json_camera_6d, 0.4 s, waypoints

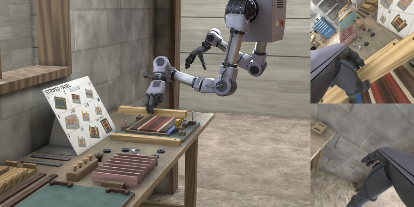R 246 -220 2870, -1 98 20, -88 -10 46, 96, tips 15 -12 123, 26 105 124, 5 106 125, -16 106 122, -40 102 103. L -15 29 2188, -1 98 20, 30 -19 94, 30, tips 15 -25 124, 23 -70 125, 5 -70 125, -12 -42 56, -28 -40 51. Base. Camera 597, 1 -98 -20
{"right": {"position": [0.246, -0.220, 2.870], "rotation": [-0.466, 0.177, -0.867, -0.885, -0.099, 0.455], "gripper": 0.096, "thumb": [0.015, -0.012, 0.123], "index": [0.026, 0.105, 0.124], "middle": [0.005, 0.106, 0.125], "ring": [-0.016, 0.106, 0.122], "little": [-0.040, 0.102, 0.103]}, "left": {"position": [-0.015, 0.029, 2.188], "rotation": [-0.955, -0.067, 0.290, 0.297, -0.188, 0.936], "gripper": 0.030, "thumb": [0.015, -0.025, 0.124], "index": [0.023, -0.070, 0.125], "middle": [0.005, -0.070, 0.125], "ring": [-0.012, -0.042, 0.056], "little": [-0.028, -0.040, 0.051]}, "base": [0.000, 0.000, 0.000]}

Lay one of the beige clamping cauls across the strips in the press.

{"right": {"position": [0.246, -0.219, 2.869], "rotation": [-0.466, 0.175, -0.867, -0.885, -0.099, 0.455], "gripper": 0.096, "thumb": [0.015, -0.012, 0.123], "index": [0.026, 0.105, 0.124], "middle": [0.005, 0.106, 0.125], "ring": [-0.016, 0.106, 0.122], "little": [-0.040, 0.102, 0.103]}, "left": {"position": [-0.012, 0.038, 2.200], "rotation": [-0.952, -0.064, 0.300, 0.307, -0.187, 0.933], "gripper": 0.015, "thumb": [0.019, -0.059, 0.111], "index": [0.022, -0.053, 0.120], "middle": [0.005, -0.052, 0.118], "ring": [-0.012, -0.042, 0.056], "little": [-0.027, -0.039, 0.052]}, "base": [0.000, 0.000, 0.000]}
